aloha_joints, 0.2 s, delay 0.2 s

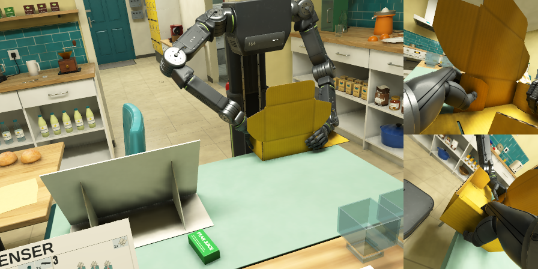R joints 58 55 -110 99 -78 21 118, 368 -181 27, 0 0 -100, 12 99 0, 12, tips 13 30 103, 17 53 105, 3 55 104, -11 61 101, -23 56 92. L joints 11 20 -46 65 -12 32 88, 457 4 43, 10 -92 -37, -91 6 -40, 0, tips 16 -38 100, 17 -53 105, 4 -48 103, -10 -46 101, -24 -50 92. Torso joints 803. Base. Camera 1531 -678 636, -90 21 -39, 28 95 -11
[0.185, 0.346, -0.795, 1.130, -0.215, 0.555, 1.544, 0.00, 0.016, -0.038, 0.100, 0.017, -0.053, 0.105, 0.004, -0.048, 0.103, -0.010, -0.046, 0.101, -0.024, -0.050, 0.092, 1.021, 0.967, -1.914, 1.725, -1.357, 0.374, 2.062, 0.15, 0.013, 0.030, 0.103, 0.017, 0.053, 0.105, 0.003, 0.055, 0.104, -0.011, 0.061, 0.101, -0.023, 0.056, 0.092, 0.803, 0.000, 0.000, 0.000]

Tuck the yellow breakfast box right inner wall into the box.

[0.187, 0.342, -0.794, 1.120, -0.216, 0.560, 1.540, 0.00, 0.011, -0.061, 0.086, 0.017, -0.030, 0.093, 0.004, -0.038, 0.098, -0.010, -0.046, 0.101, -0.024, -0.050, 0.092, 1.018, 0.964, -1.913, 1.720, -1.355, 0.374, 2.060, 0.00, 0.015, 0.052, 0.094, 0.017, 0.036, 0.099, 0.003, 0.049, 0.103, -0.011, 0.057, 0.101, -0.023, 0.053, 0.092, 0.803, 0.000, 0.000, 0.000]
